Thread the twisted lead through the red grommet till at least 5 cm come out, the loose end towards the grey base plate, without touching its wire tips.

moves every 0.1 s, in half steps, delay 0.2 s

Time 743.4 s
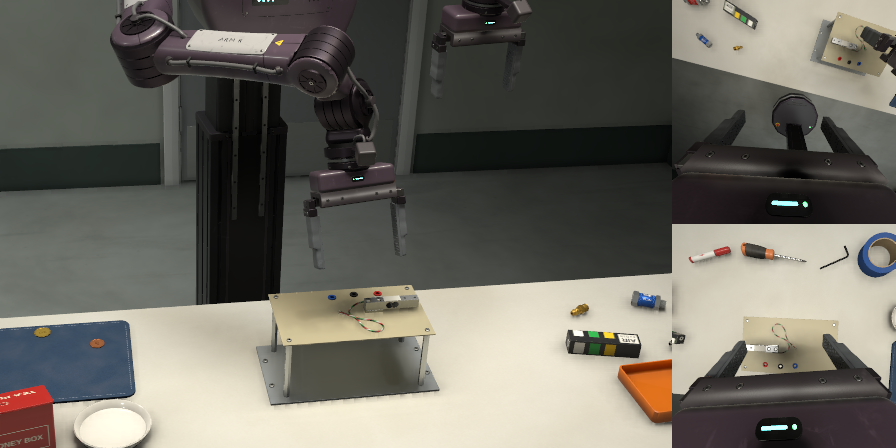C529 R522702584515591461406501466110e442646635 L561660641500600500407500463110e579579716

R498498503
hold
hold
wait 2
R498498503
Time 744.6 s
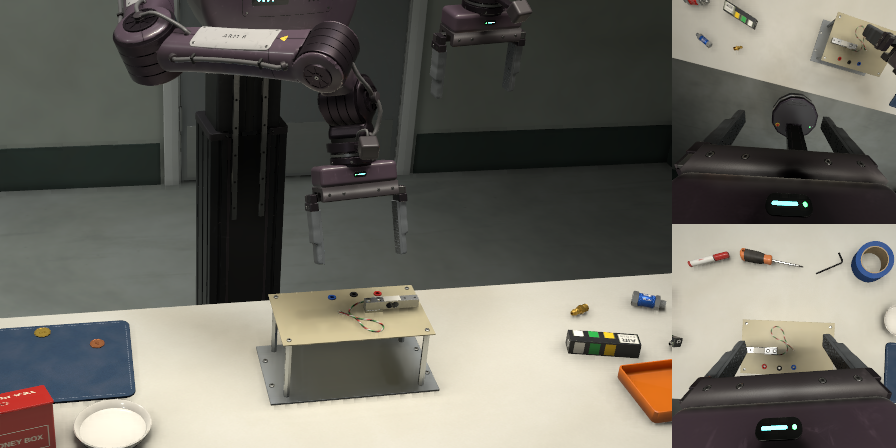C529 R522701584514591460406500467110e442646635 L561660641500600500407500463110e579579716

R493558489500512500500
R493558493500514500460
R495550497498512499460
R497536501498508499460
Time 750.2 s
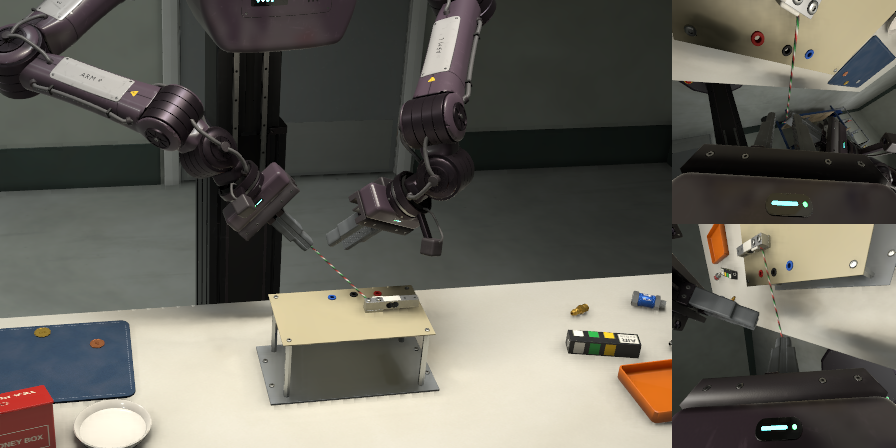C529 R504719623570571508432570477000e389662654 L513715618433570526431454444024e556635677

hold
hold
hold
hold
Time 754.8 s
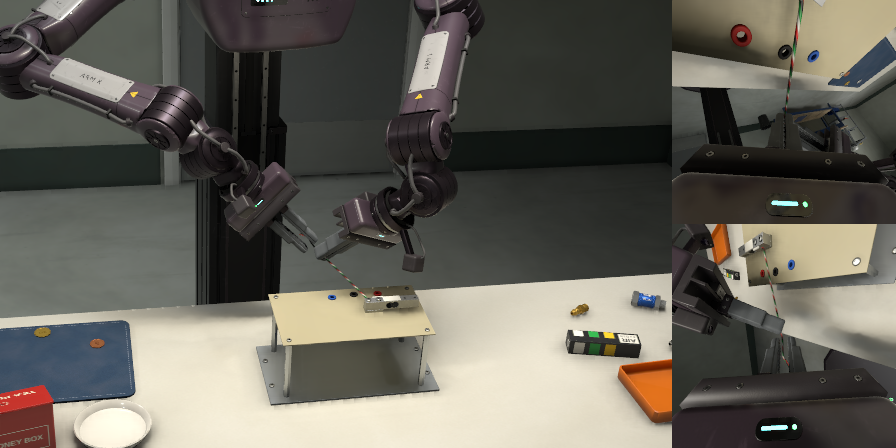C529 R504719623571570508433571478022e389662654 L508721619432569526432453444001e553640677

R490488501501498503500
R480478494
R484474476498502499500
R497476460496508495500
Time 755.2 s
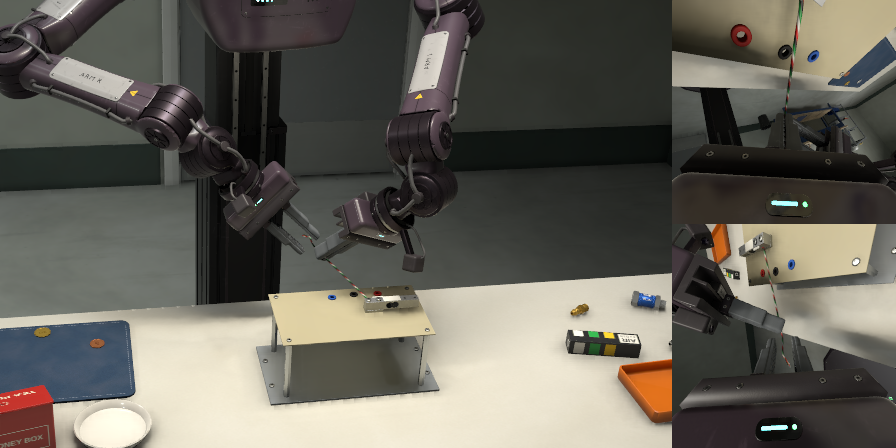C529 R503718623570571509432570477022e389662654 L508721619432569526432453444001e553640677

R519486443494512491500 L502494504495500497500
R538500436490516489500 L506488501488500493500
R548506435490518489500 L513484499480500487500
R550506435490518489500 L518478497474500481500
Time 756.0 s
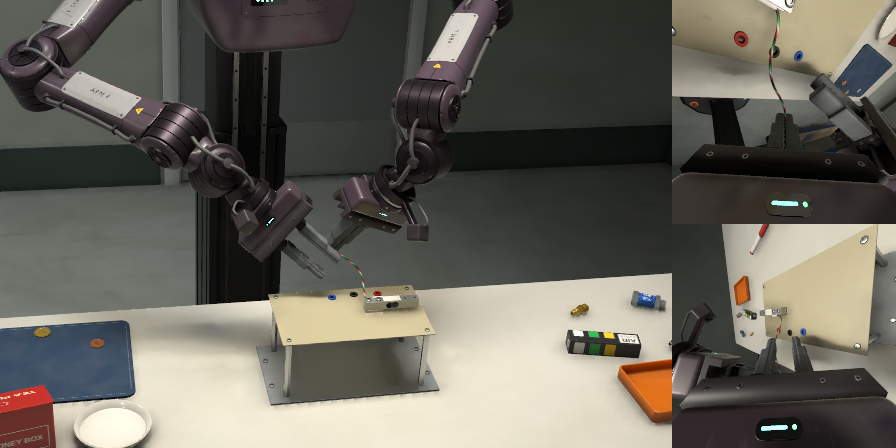C529 R514716597578561487438576483022e400667650 L511716616444582509424453455001e570633683

R513500480496506495500 L518480490469502481500
R505500496 L518482490469502481500
L517484492471500479500
L517486492471500479500
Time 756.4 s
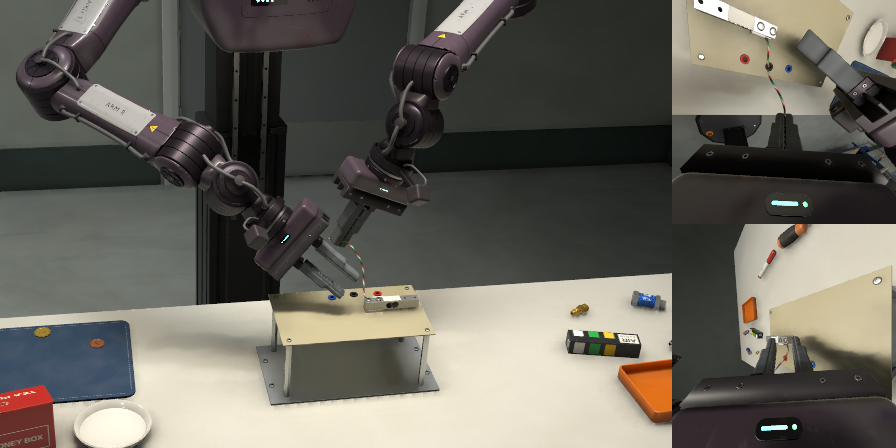C529 R519716589580557480440578484022e403668649 L515712613457590489417457466001e578629687

L518488490471502479500
R501498503 L518490490471502479500e511484509
L516490489469500481500e509486508
L518494490469500481500
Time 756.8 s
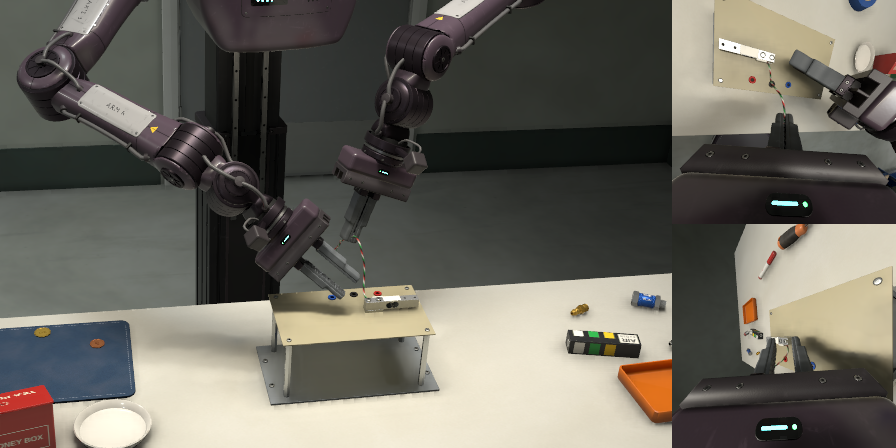C529 R519716589580557480440578484022e404668649 L519709611472591469410464475001e582626691

L518494490471500479500
L518494490471500479500
L516496489471502479500
L518498490471502479500e502500501
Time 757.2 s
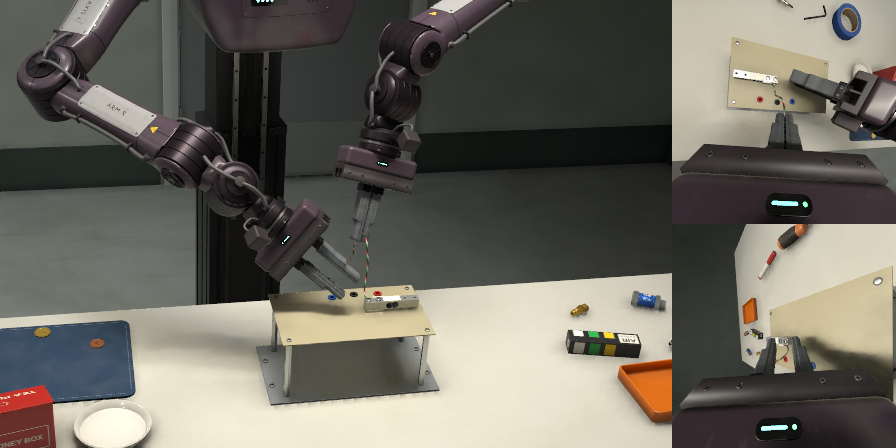C529 R519716589580557480440578484022e404669649 L522708608484586451406472482001e584625692

L516498489469500481500e500502500
L516496489469500481500e498502499
L517498492471500479500e494502494
L516498489471500479500
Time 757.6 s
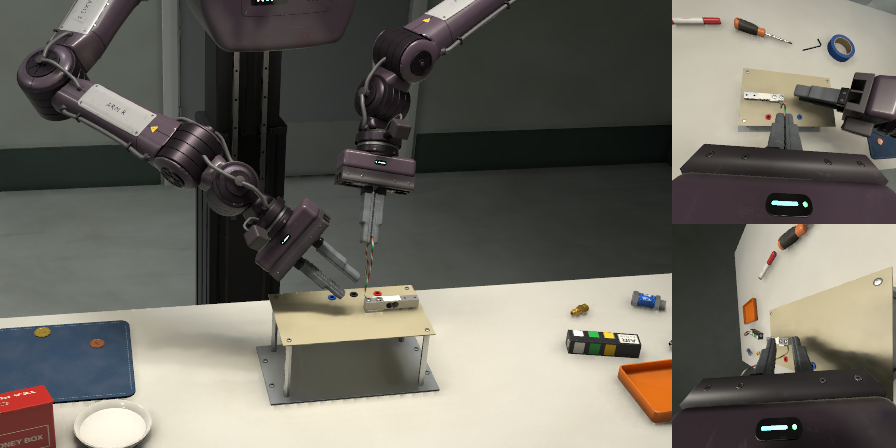C529 R519716589580557480440578484022e404668649 L526707605496574433402484488001e585624693

L513498491475502484500
L510498495481502488500
L507498500488500493500
L503498502493500496500
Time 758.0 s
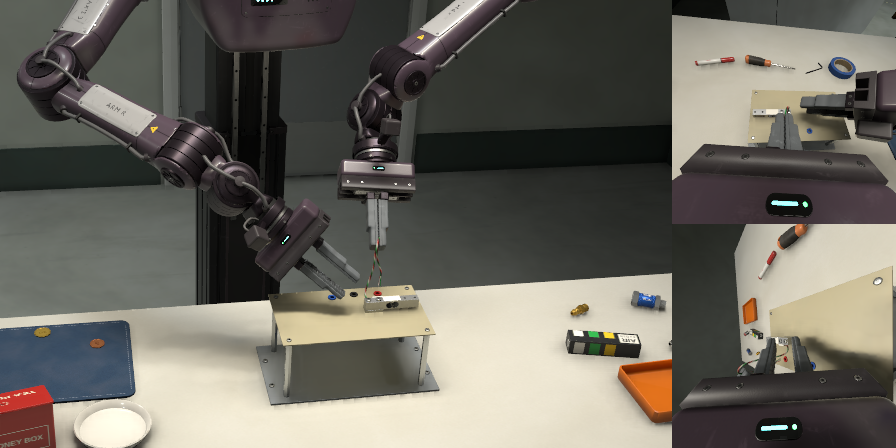C529 R519716589580557480440578484022e404668649 L529707602506557418400497491001e584625692

L502498501497500498500
hold
L501498503
hold
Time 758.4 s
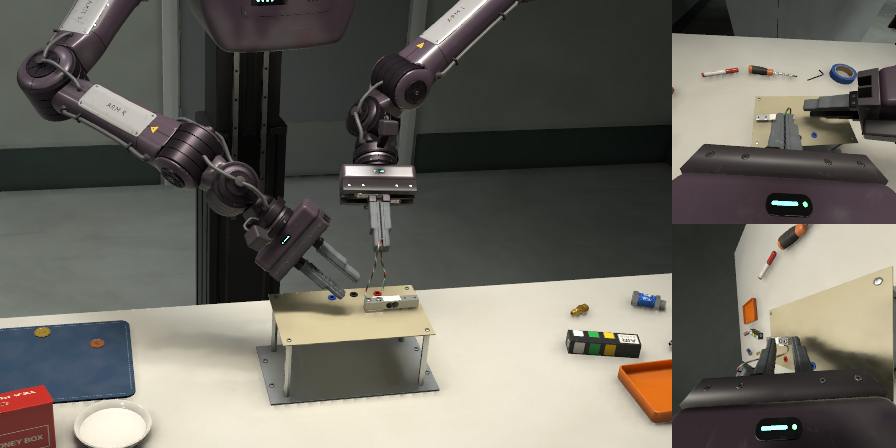C529 R519716589580557480440578484022e404668649 L530707602508553416400500491001e583625692

hold
hold
hold
L500498500
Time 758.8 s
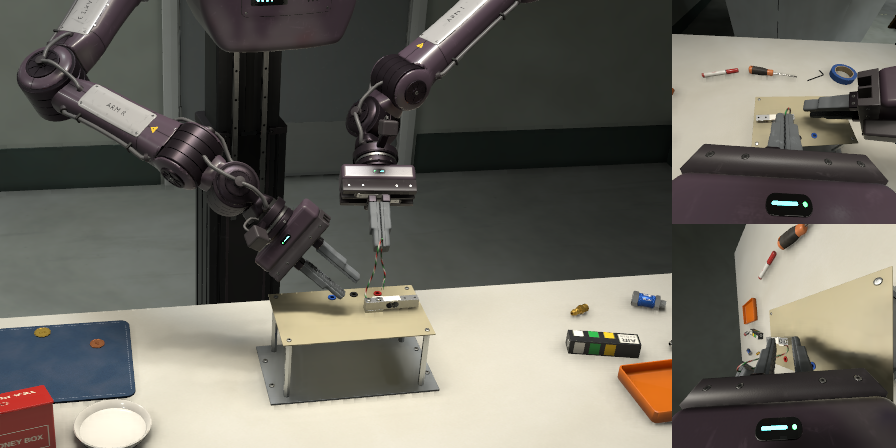C529 R519716589580557480440578484022e404668649 L530707602508554416400500491001e584625692

R502498504 L501498498
hold
hold
hold
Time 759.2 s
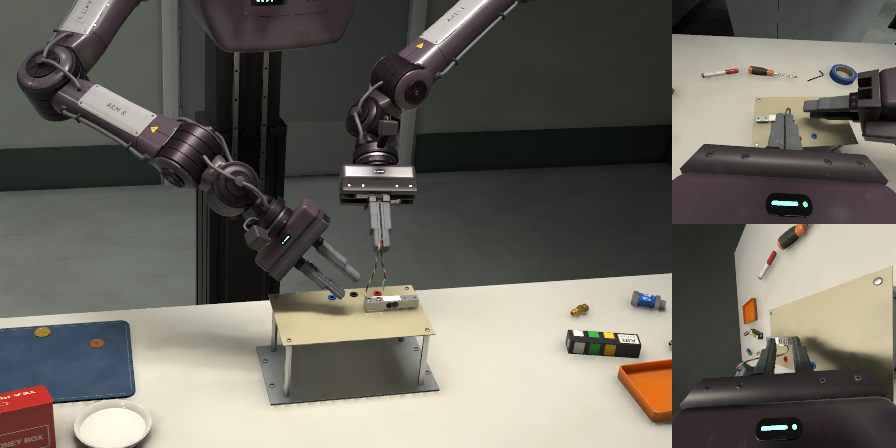C529 R519716589580557480440578484022e404669649 L530707602508554416400500491001e583625692

L499500502503500499500
L499500502506500499500
L496500502507500500500
L496500502512500500500
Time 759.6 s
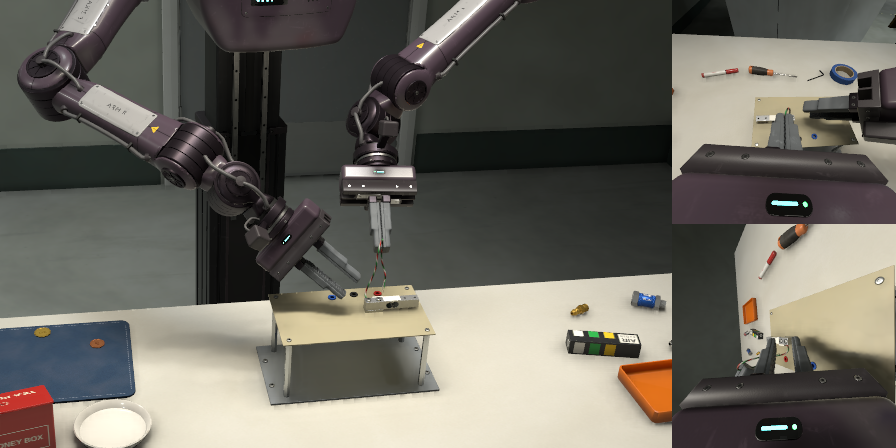C529 R519716589580557480440578484022e404669649 L530707601508554416400500491001e583625692

L496500502514500500500
L497502501513500499500
L497502501513500499500
L496500502513500499500
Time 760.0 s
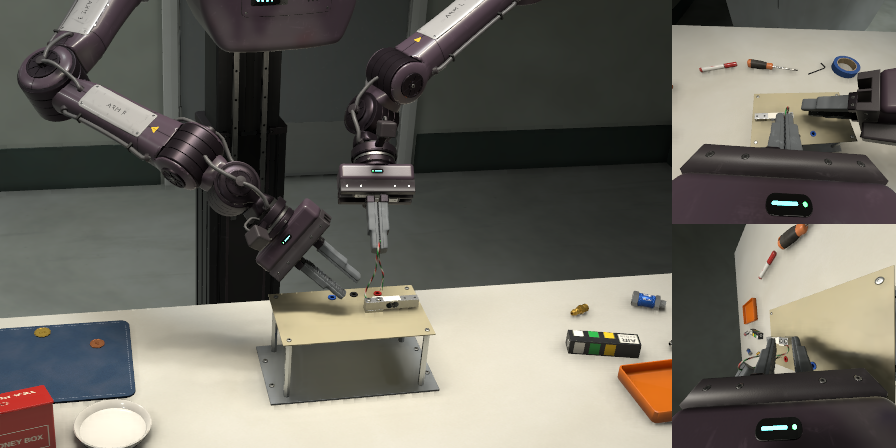C529 R519716589580557480440578484022e404669649 L529708601508561421400501491001e583626691

L496500502510498499500
L498500503507498500500
R501498503 L501500503504500500500
Le494494494
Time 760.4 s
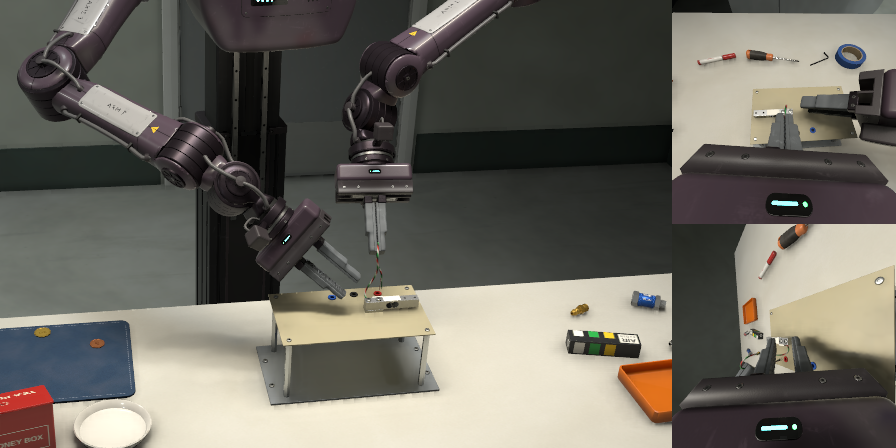C529 R519716589580557480440578484022e404669649 L528709601509568427400503491001e580626689

L502498501502500501500
hold
hold
hold
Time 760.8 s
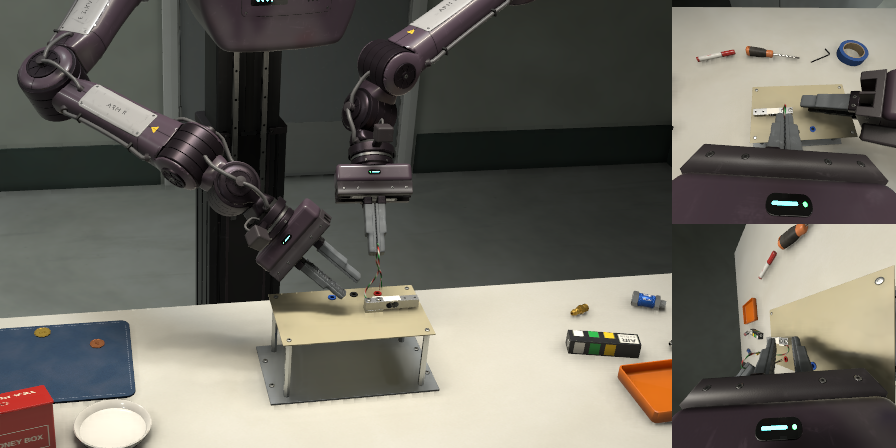C529 R519716589580557480440578484022e404668649 L528709601508570429400502491001e580625689

hold
hold
hold
hold
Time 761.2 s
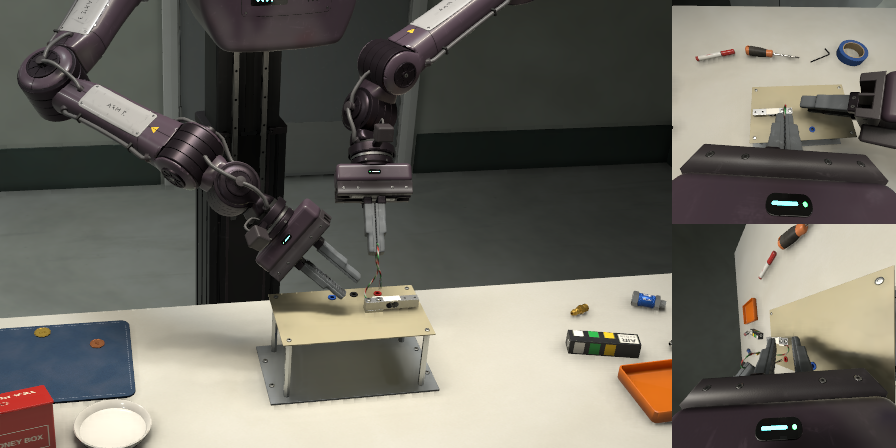C529 R519716589580557480440578484022e404668649 L528709601508570429400502491001e580625689

hold
L500500504
L498502503
L497502501
L499502502
L499500502
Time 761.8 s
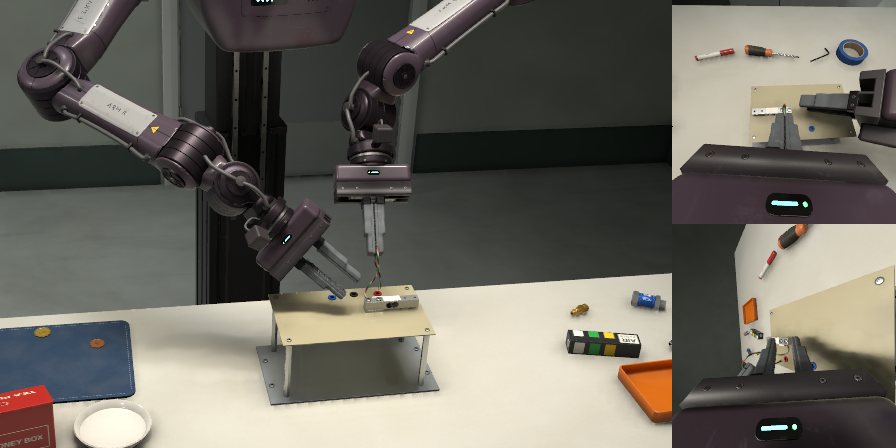C529 R519716589580557480440578484022e404668649 L528709601508570429400502491001e580625689

L499500502
hold
hold
L502498504
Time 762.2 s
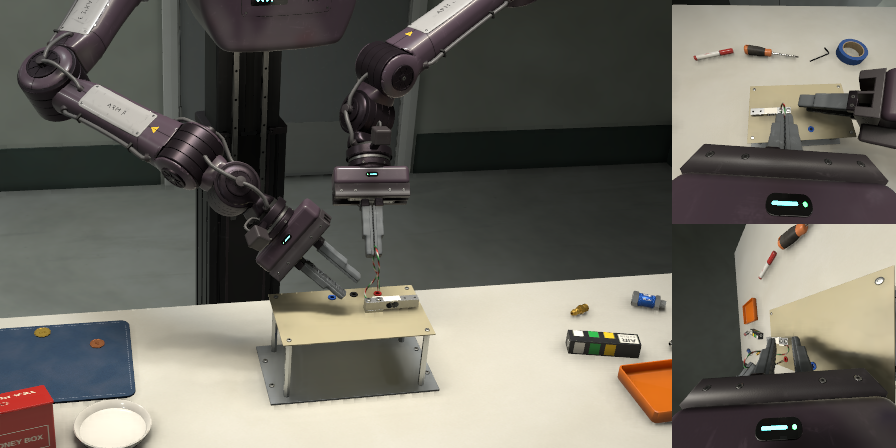C529 R519716589580557480440578484022e404668649 L527710600508570429400502491001e579626688

hold
hold
hold
hold
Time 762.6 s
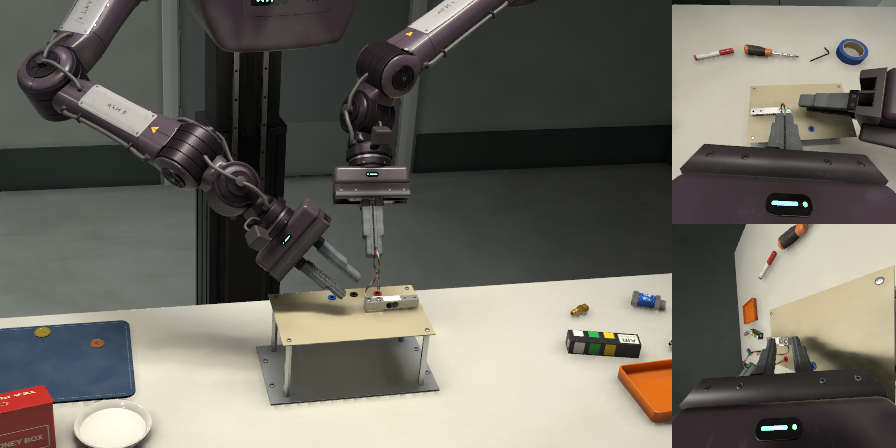C529 R519716589580557480440578484022e404668649 L527710601508570429400502491001e579626688

hold
hold
L499498502
L498498499
hold
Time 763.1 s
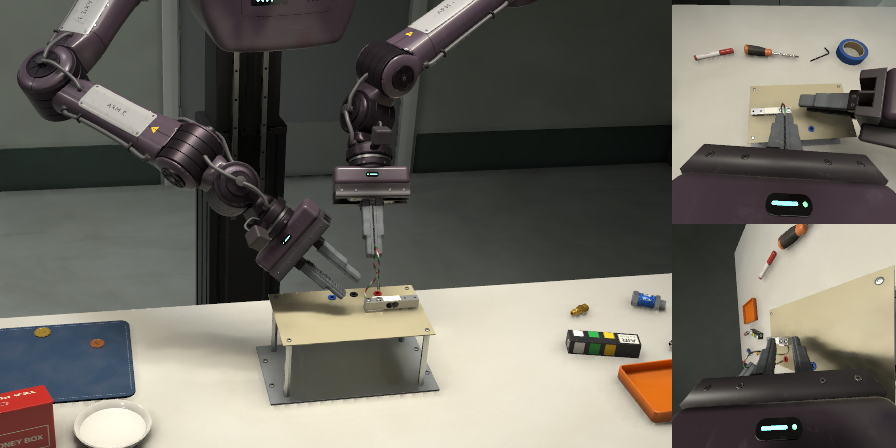C529 R519716589580557480440578484022e404668649 L527710601508570429400502491001e579626688

hold
hold
L501498503
hold
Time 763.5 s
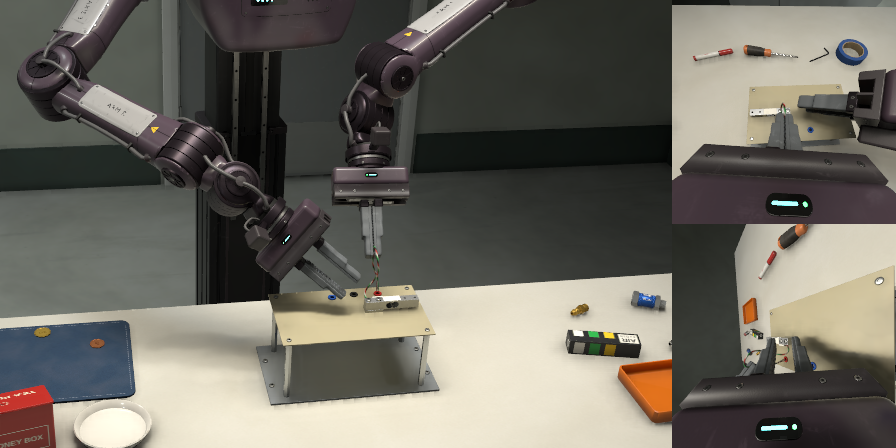C529 R519716589580557480440578484022e404668649 L527710600508570429400502491001e579626688

hold
hold
hold
hold
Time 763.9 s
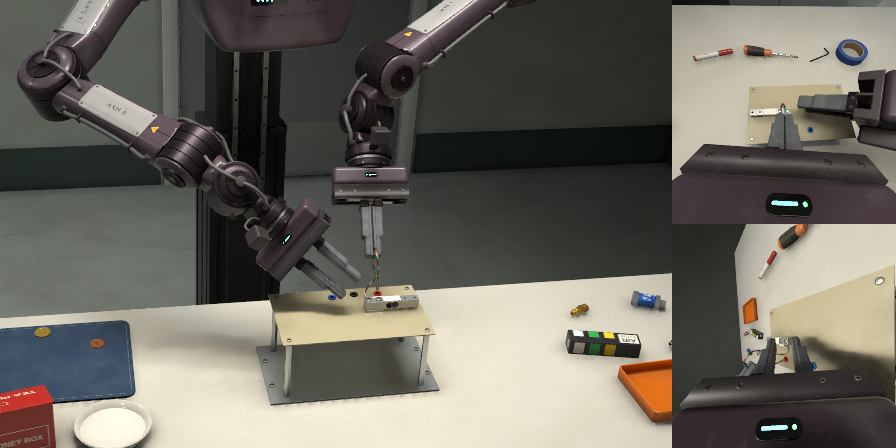C529 R519716589580557480440578484022e404668649 L527710600508570429400502491001e579626688

hold
hold
L501500503
L502502501
L501504503
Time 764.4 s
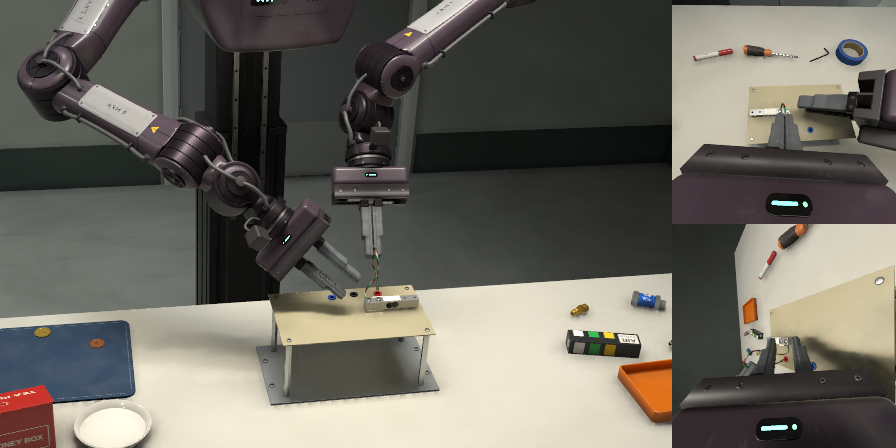C529 R519716589580557480440578484022e404668649 L527710600508570429400502491001e579626688

L501504503
L501504503
L501504503
L501504503
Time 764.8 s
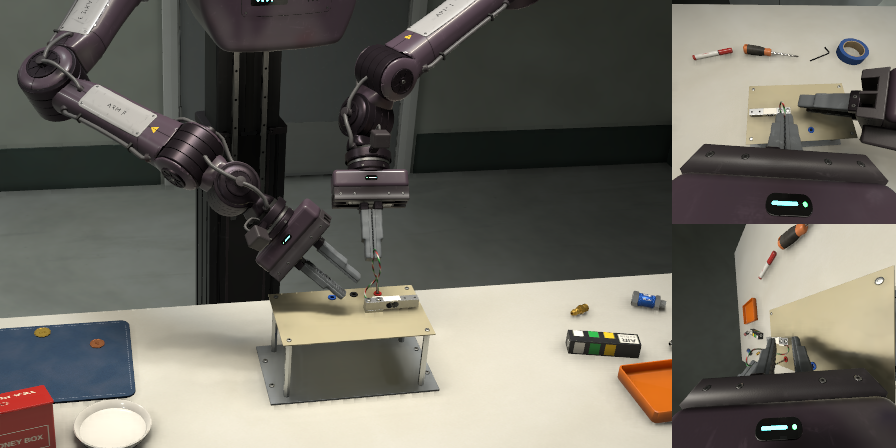C529 R519716589580557480440578484022e404668649 L527711600508570429400503491001e578627688

L501502503
hold
L501500503
hold
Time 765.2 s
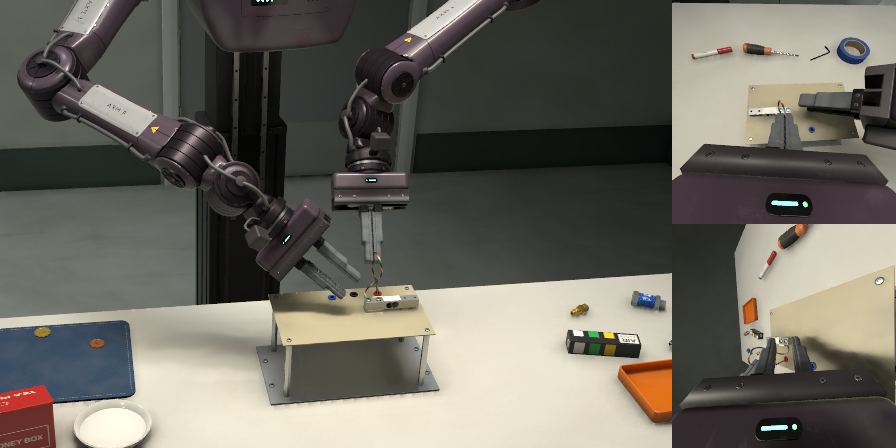C529 R519716589580557480440578484022e404668649 L527712600508570429400502491001e578627688

hold
hold
L502502504499500502500
L505506503497500505500
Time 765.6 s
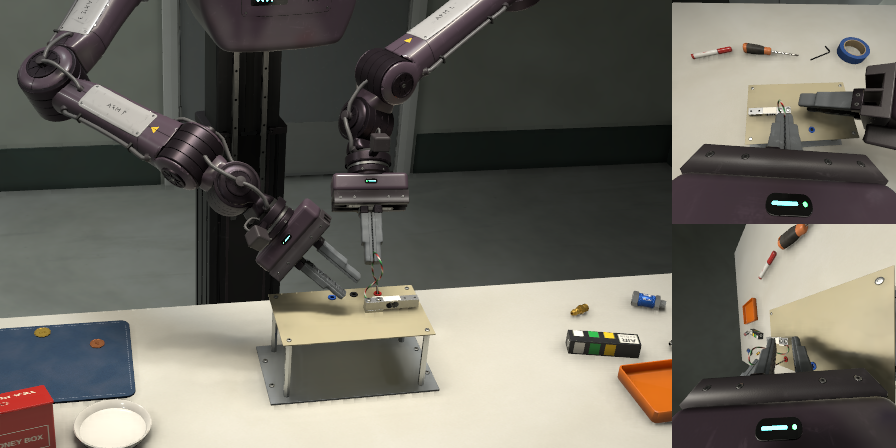C529 R519716589580557480440578484022e404668649 L527712600508570429400502491001e578627688

L508510503496500510500
L511514502494500513500
L510514504493500515500
L510512504490500515500
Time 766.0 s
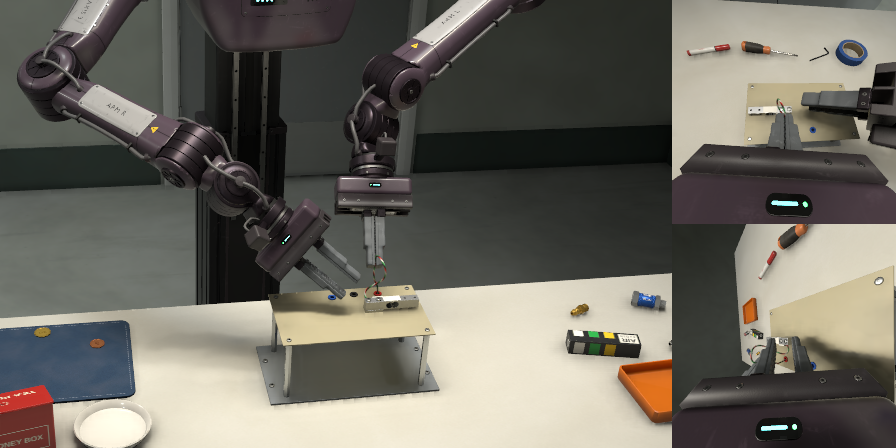C529 R519716589580557480440578484022e404668649 L528714599504568427401496491001e581629690

L508514503490500512500
L506514506489500507500e507512507
L505514508488500500500e498506499
L502514508490500494500
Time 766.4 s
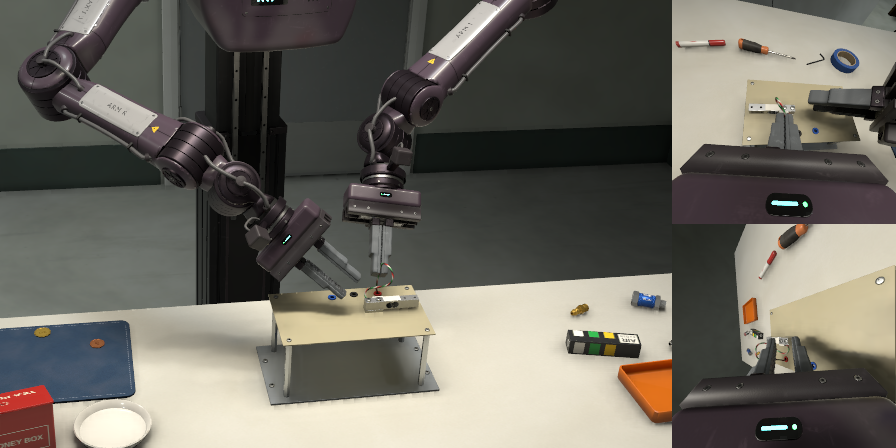C529 R520716589580557480440578484022e404668649 L530717600499564423401487491001e585632693

L500514507496500488500
L499516506501500484500
L499516506503498483500
L499514506504498486500
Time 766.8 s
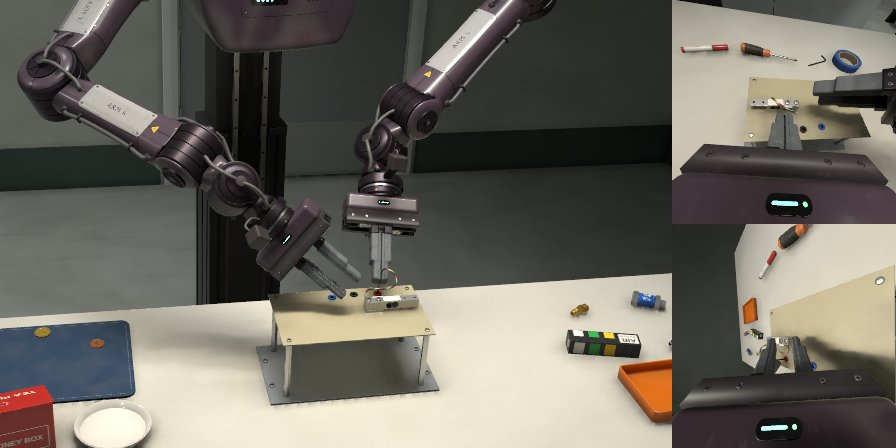C529 R519716589580557480440578484022e404669649 L530721601504560420401494492001e583633691

L500508504503500492500
L501506503502500497500
hold
L501500503
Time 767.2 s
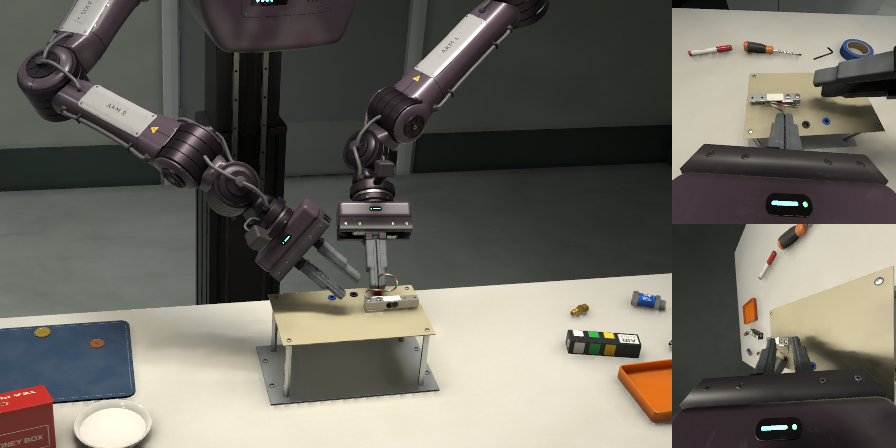C529 R519716589580557480440578484022e404669649 L530724601508561421400502491001e581635689

hold
L501500503
hold
hold
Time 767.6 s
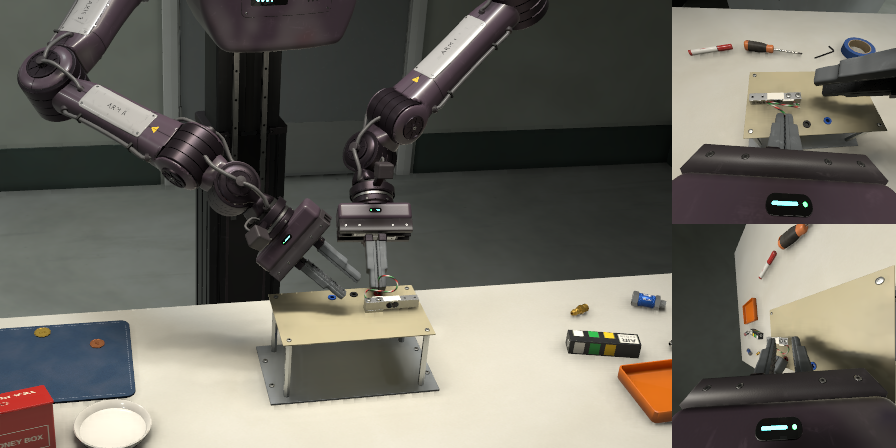C529 R519716589580557480440578484022e404669649 L530724601508561421400502491001e580635689

L501500503501500498525
hold
L501500503500500500500
hold
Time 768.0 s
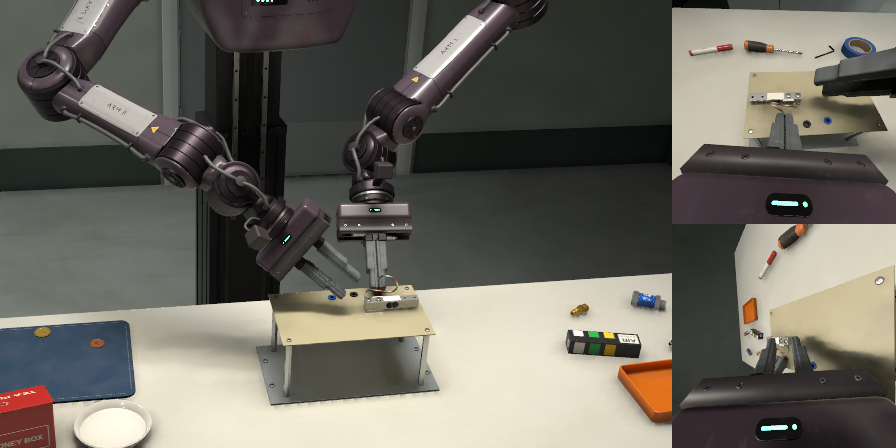C529 R519716589580557480440578484022e404669649 L530724601509561422400503491001e580635689

hold
hold
L500496504
L499492509
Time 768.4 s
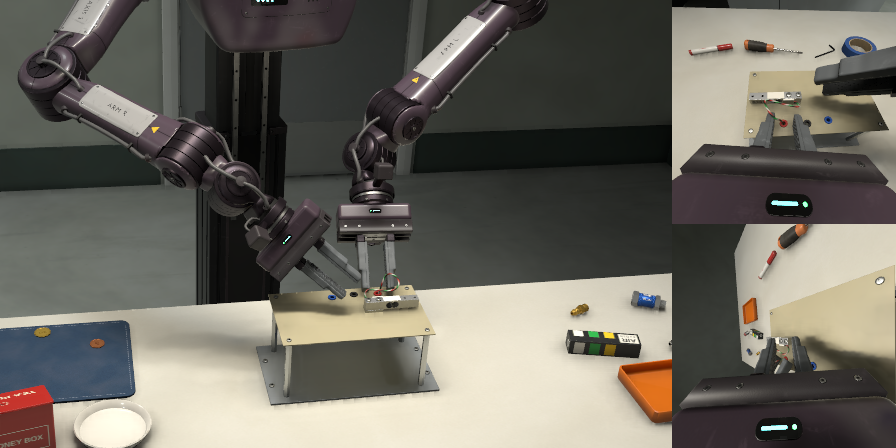C529 R519716589580557480440578484022e404669649 L530725601509562422400502491026e580636689

L501488513499498502500
L501486517
L499486516501498503500e508492503
L499488513501498503500e503490499
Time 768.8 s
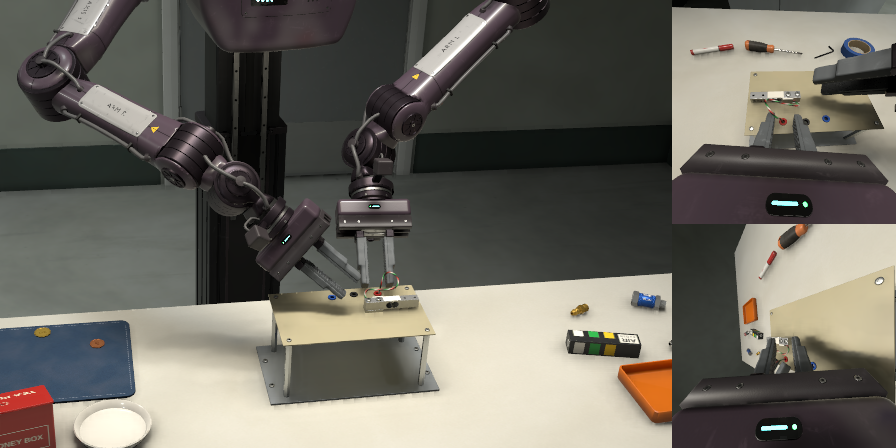C529 R519716589580557480440578484022e404669649 L530723603509561422401502490026e581635690

L499492509499498502500e500498500
L500496507
hold
L501496503
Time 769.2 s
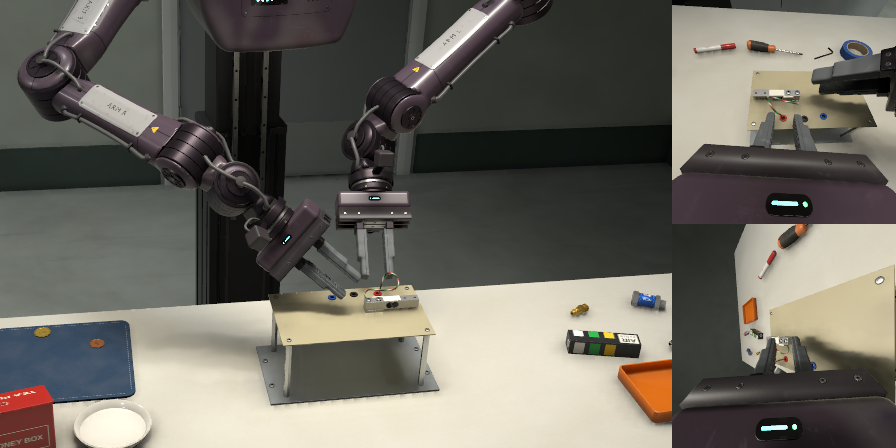C529 R519717590580557480440578484022e404669649 L529721605509561422401500489026e582634691

hold
hold
hold
hold
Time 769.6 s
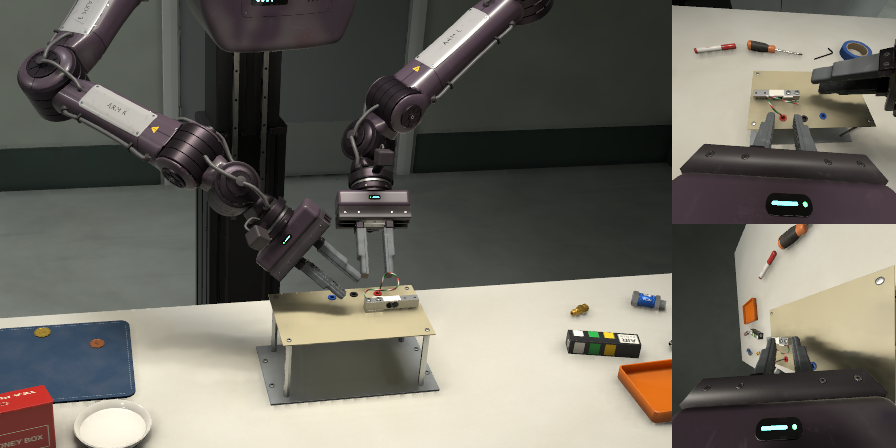C529 R519716589580557480440578484022e404669649 L529721605509561422401500489026e583634691

L502496504496496500508
L505492508489490498500
L505490510480484497500
L507488511476482497500
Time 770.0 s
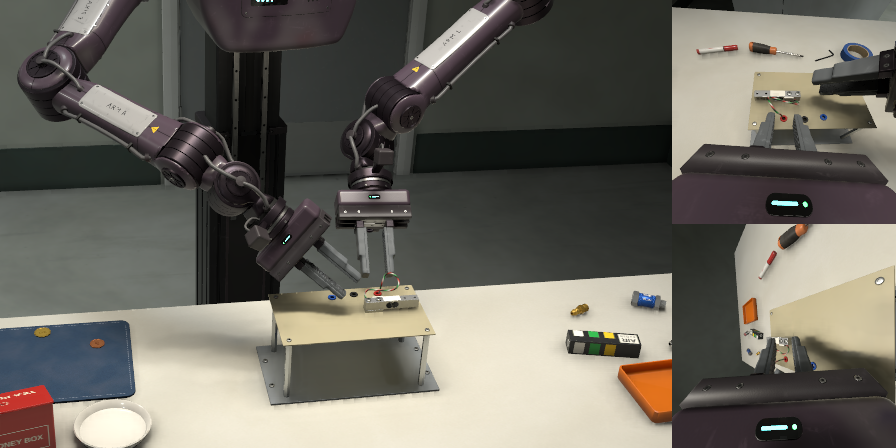C529 R519716589580557480440578484022e404669649 L530720605511559420401500487026e582634691

L510488504479482496500
L510488492483486497500
L510494480489492498500
L510498476
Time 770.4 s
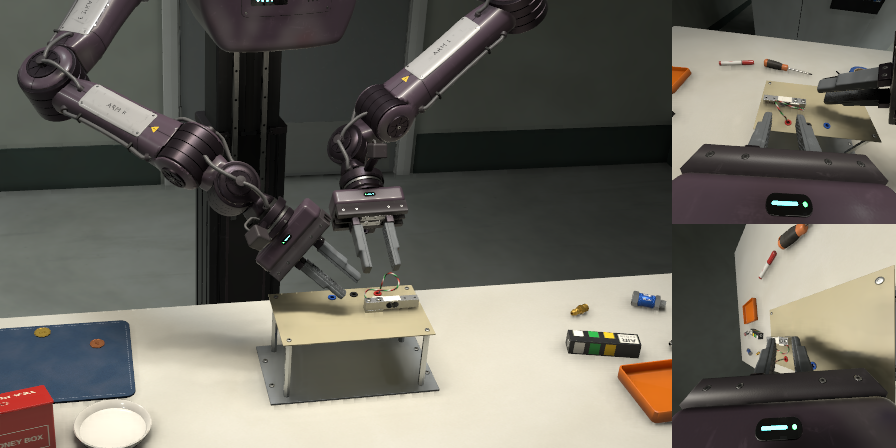C529 R519716589580557480440578484022e404669649 L532718606524545414404500473034e580638689

L507498481
L504496490
L501498498e492496495
hold
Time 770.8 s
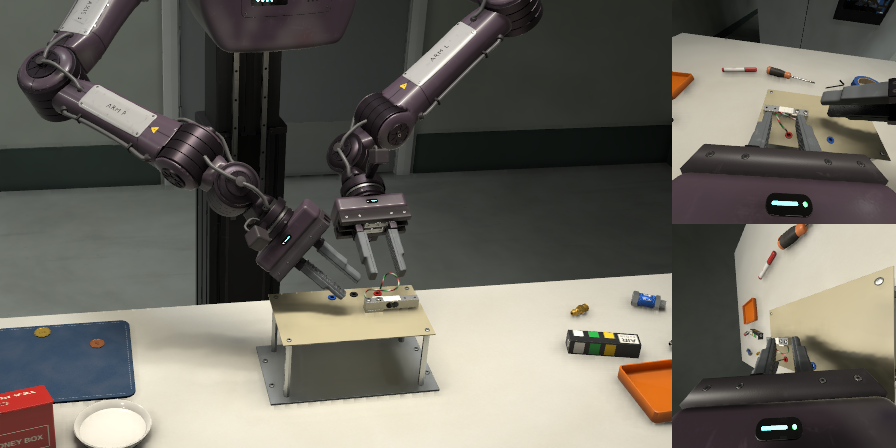C529 R519716589580557480440578484022e404669649 L533718601525544414404500472034e578638688

hold
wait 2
L502498504500500500466
hold
hold
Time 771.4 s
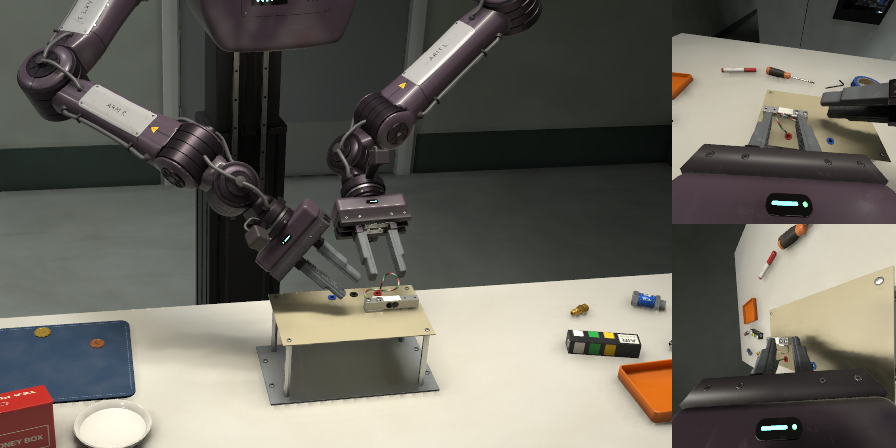C529 R519716589580557480440578484022e404668649 L533718601525544414404500472034e578637687

hold
hold
hold
hold
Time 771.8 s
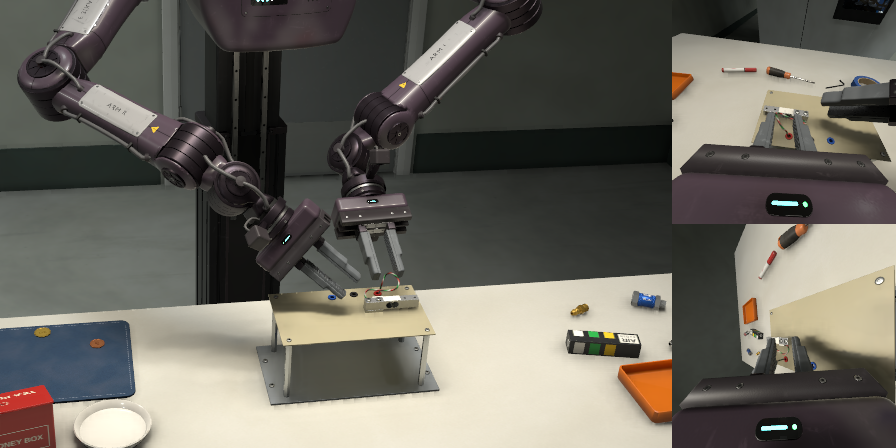C529 R519716589580557480440578484022e404668649 L533718601525544414404500472011e578637688

hold
L499498502
L497498501
L496500500
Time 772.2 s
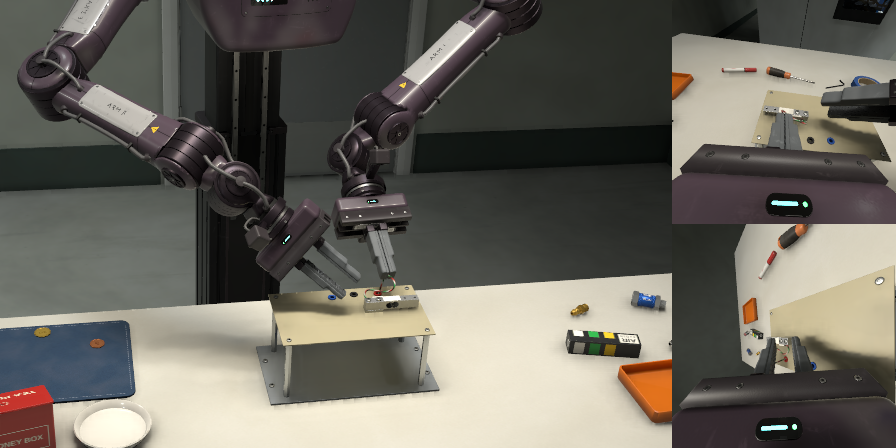C529 R519716589580557480440578484022e404668649 L533718601525544414404500472000e578637687

L496504500
L496508500
L499510502
L499512502
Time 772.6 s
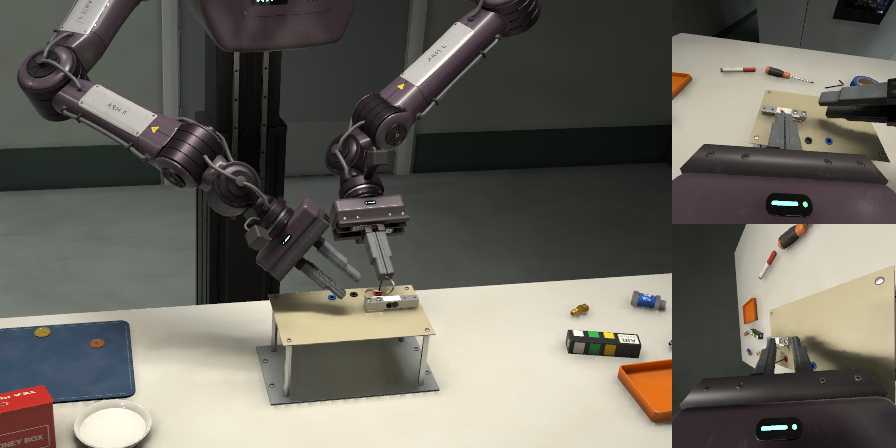C529 R519716589580557480440578484022e404668649 L532719600525544414404500472000e576638687

L499514502
L499512502
L500512500
L500512500
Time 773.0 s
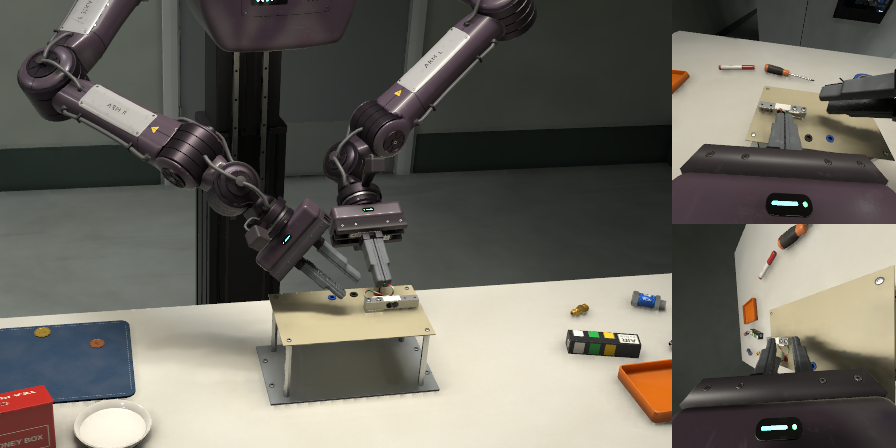C529 R519716589580557480440578484022e404668649 L532721600525544414404500472000e575639686

L500508500
L499504502
L499500502
hold
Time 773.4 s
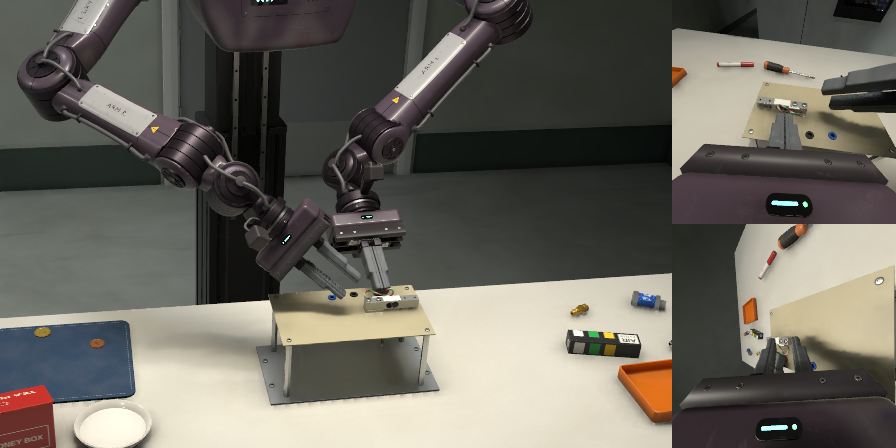C529 R519716589580557480440578484022e404668649 L531724599525544414404500472000e574641685

hold
hold
hold
hold
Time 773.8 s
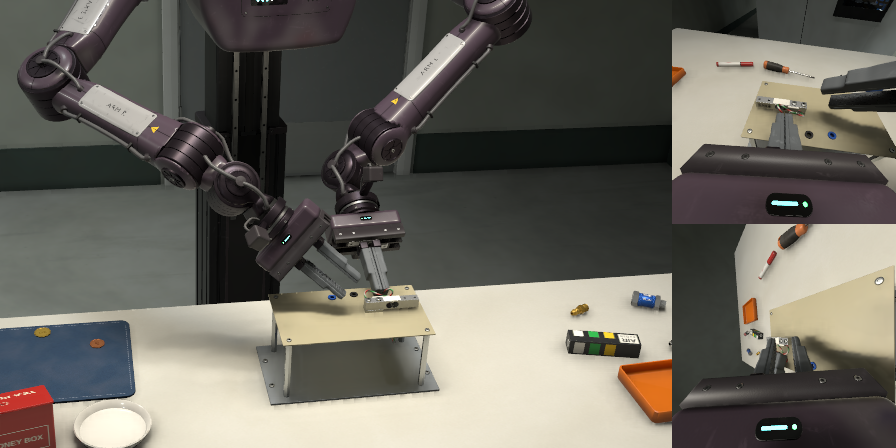C529 R519716589580557480440578484022e404668649 L531724599525544414404500472000e574641685

hold
hold
hold
L501498503500500500524
